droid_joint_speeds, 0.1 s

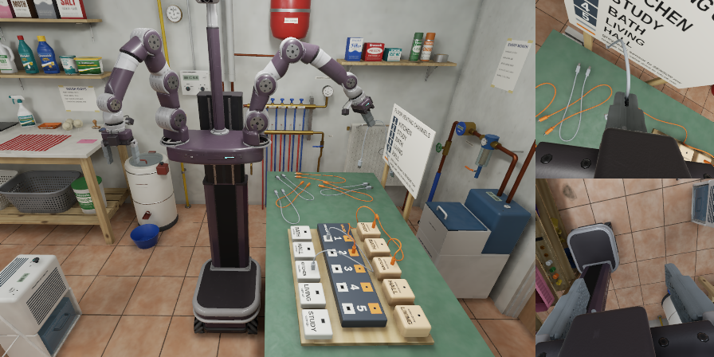R joints 31 2 7 132 0 39 -31, 284 -324 319, 0 0 -100, 0 -100 0, 94. L joints 93 13 13 96 -1 22 18, 32 702 401, -3 58 -82, 94 30 17, 3. Torso joints 896. Base. Camera 1330 242 823, -88 0 -48, -1 100 1

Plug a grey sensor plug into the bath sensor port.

[0.00, 0.00, 0.00, 0.00, 0.00, 0.00, 0.00, 0.00, 0.00, -0.34, -0.17, -0.02, -0.08, 0.07, 0.05, 1.00, 0.000, 0.000, 0.000, 0.00]
